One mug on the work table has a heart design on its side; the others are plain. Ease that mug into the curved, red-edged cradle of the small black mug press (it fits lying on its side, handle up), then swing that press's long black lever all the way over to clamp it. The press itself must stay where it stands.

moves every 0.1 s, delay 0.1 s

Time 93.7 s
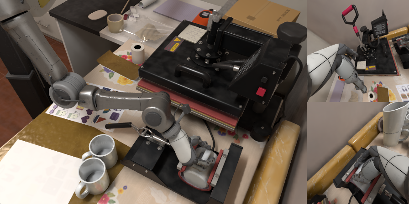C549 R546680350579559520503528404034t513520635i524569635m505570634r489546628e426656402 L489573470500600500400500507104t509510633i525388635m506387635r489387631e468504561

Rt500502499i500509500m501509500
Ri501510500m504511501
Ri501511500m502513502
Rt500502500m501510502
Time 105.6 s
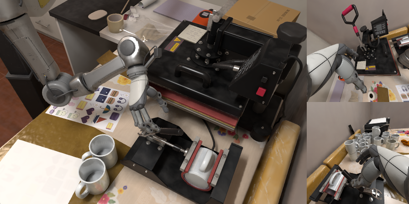C549 R505652367562573470454504411064t512511634i525591636m507591635r488591632e414663410 L489573470500600500400500507104t509510633i525388635m506387635r489387631e468505561

R477488501e494504508
R484492502e496502502
R492495501e499500499
hold
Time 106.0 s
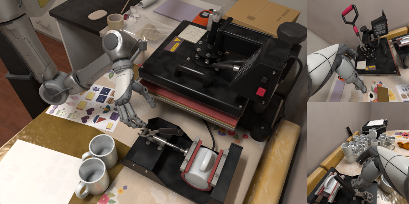C549 R496647367562573471454504411064t512511634i525591636m507591635r488591632e410666413 L489573470500600500400500507104t509510633i525388635m506387635r489387631e468505561

hold
hold
hold
hold
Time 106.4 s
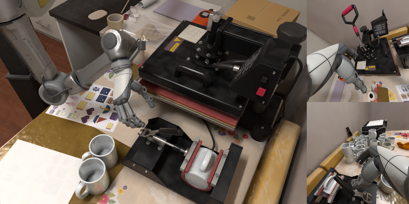C549 R495646367562573470454504412064t512511634i525591636m507591635r488591632e410666413 L489573470500600500400500507104t509510633i525388635m506387635r489387631e468505561

hold
hold
hold
hold
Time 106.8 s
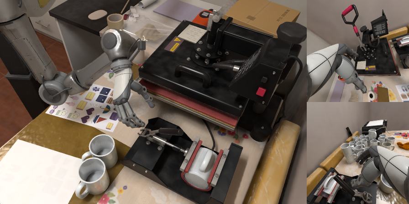C549 R495646367562573470454504412064t512511634i525591636m507591635r488591632e410666413 L489573470500600500400500507104t509510633i525388635m506387635r489387631e468505561

hold
hold
hold
hold
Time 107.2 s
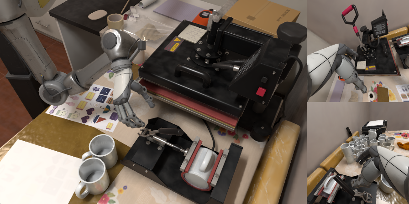C549 R495646367562573470454504412064t512511634i525591636m507591635r488591632e410666413 L489573470500600500400500507104t509510633i525388635m506387635r489387631e468505561

done
